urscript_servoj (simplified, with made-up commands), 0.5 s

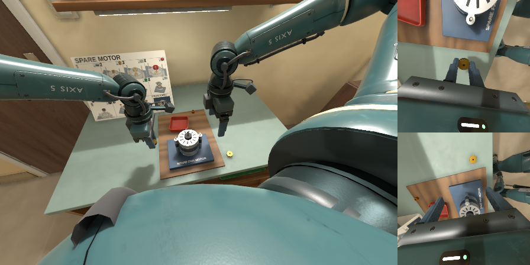R joints -36 130 30 127 -71 63 -18, 355 -255 171, 0 -2 -100, -96 29 0, 97. L joints 113 1 -123 91 -64 60 143, 424 -32 121, 1 0 -100, -92 39 -1, 24. Torso joints 403. Base. Head -29 50. Camera 97 -38 507, 56 -32 -76, -49 -87 0
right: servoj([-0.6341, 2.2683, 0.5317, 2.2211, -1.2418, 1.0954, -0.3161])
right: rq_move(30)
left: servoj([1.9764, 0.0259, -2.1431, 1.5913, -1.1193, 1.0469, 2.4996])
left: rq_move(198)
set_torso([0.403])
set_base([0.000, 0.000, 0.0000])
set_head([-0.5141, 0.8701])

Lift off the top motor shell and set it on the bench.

right: servoj([-0.8771, 2.5059, 0.8326, 2.0945, -1.1984, 1.0966, -0.1186])
left: servoj([1.8176, 0.1871, -2.2572, 1.6171, -1.3124, 0.9441, 2.3183])
left: rq_move(221)
set_torso([0.402])
set_head([-0.5135, 0.8686])
